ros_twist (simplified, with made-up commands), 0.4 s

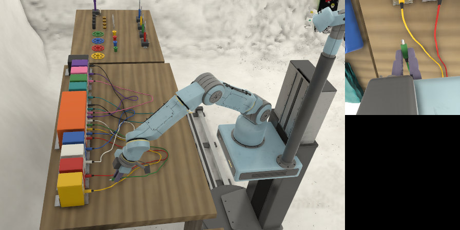R 710 262 104, 42 7 -90, 15 -99 -1, 11. Base. Camera 717 1168 1138, -17 -77 -62, -98 17 7

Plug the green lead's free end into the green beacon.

twist: {linear: {x: 0.000, y: 0.000, z: 0.000}, angular: {x: 0.00, y: 0.00, z: 0.00}}
gripper: {position: 0.000}
cmd_vel: {linear: {x: 0.000, y: -0.181}, angular: {z: 0.000}}
